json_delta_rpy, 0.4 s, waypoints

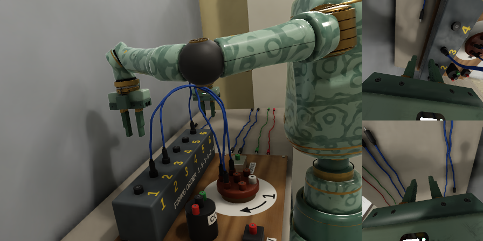R 459 -188 924, 2 -13 -99, 99 -10 3, 30. L 569 290 1022, -1 6 -100, -100 5 1, 31. Base. Camera 185 968 1266, 32 -90 -29, -95 -29 -14

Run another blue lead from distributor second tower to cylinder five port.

{"right": {"position": {"x": 62.4, "y": -79.5, "z": -35.4}, "rotation": {"roll": -19.1, "pitch": 2.5, "yaw": 1.8}}, "left": {"position": {"x": 0.5, "y": -0.1, "z": -0.6}}}
